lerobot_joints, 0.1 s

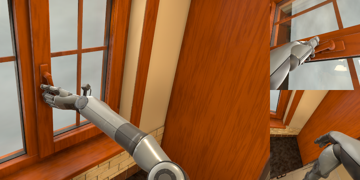R joints 161 25 -96 38 123 -107 48, 429 67 1855, 0 -1 -100, 100 0 0, 96, tips 17 -13 122, 29 106 123, 6 107 125, -18 107 121. L joints 111 44 133 34 6 11 -22, 738 731 1636, 90 38 21, 27 -87 41, 0, tips 67 -95 79, 27 -81 105, 6 -85 111, -16 -83 105. Torso joints 943. Camera -81 475 2054, 90 -4 -44, 2 -99 12
{"right_j1.pos": 160.9, "right_j2.pos": 25.2, "right_j3.pos": -95.6, "right_j4.pos": 37.9, "right_j5.pos": 123.4, "right_j6.pos": -106.8, "right_j7.pos": 48.0, "right_grip.pos": 100, "right_thumb_x.pos": 16.8, "right_thumb_y.pos": -12.7, "right_thumb_z.pos": 121.9, "right_index_x.pos": 29.1, "right_index_y.pos": 106.0, "right_index_z.pos": 123.5, "right_middle_x.pos": 5.6, "right_middle_y.pos": 107.0, "right_middle_z.pos": 124.6, "right_ring_x.pos": -18.0, "right_ring_y.pos": 106.8, "right_ring_z.pos": 121.1, "left_j1.pos": 111.0, "left_j2.pos": 44.0, "left_j3.pos": 132.9, "left_j4.pos": 34.2, "left_j5.pos": 5.8, "left_j6.pos": 10.9, "left_j7.pos": -22.1, "left_grip.pos": 0, "left_thumb_x.pos": 67.3, "left_thumb_y.pos": -95.1, "left_thumb_z.pos": 79.2, "left_index_x.pos": 27.3, "left_index_y.pos": -81.3, "left_index_z.pos": 105.0, "left_middle_x.pos": 5.6, "left_middle_y.pos": -84.9, "left_middle_z.pos": 110.5, "left_ring_x.pos": -16.2, "left_ring_y.pos": -83.2, "left_ring_z.pos": 105.2, "t1.pos": 943.0}

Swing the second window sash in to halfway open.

{"right_j1.pos": 160.9, "right_j2.pos": 25.2, "right_j3.pos": -95.6, "right_j4.pos": 37.9, "right_j5.pos": 123.4, "right_j6.pos": -106.8, "right_j7.pos": 48.0, "right_grip.pos": 100, "right_thumb_x.pos": 16.8, "right_thumb_y.pos": -12.7, "right_thumb_z.pos": 121.9, "right_index_x.pos": 29.1, "right_index_y.pos": 105.9, "right_index_z.pos": 123.5, "right_middle_x.pos": 5.6, "right_middle_y.pos": 107.0, "right_middle_z.pos": 124.6, "right_ring_x.pos": -18.0, "right_ring_y.pos": 106.8, "right_ring_z.pos": 121.1, "left_j1.pos": 113.1, "left_j2.pos": 42.8, "left_j3.pos": 134.6, "left_j4.pos": 35.8, "left_j5.pos": 9.2, "left_j6.pos": 8.7, "left_j7.pos": -17.2, "left_grip.pos": 0, "left_thumb_x.pos": 66.6, "left_thumb_y.pos": -95.4, "left_thumb_z.pos": 79.2, "left_index_x.pos": 27.8, "left_index_y.pos": -81.2, "left_index_z.pos": 105.0, "left_middle_x.pos": 5.6, "left_middle_y.pos": -85.1, "left_middle_z.pos": 110.6, "left_ring_x.pos": -15.2, "left_ring_y.pos": -73.8, "left_ring_z.pos": 105.1, "t1.pos": 943.1}
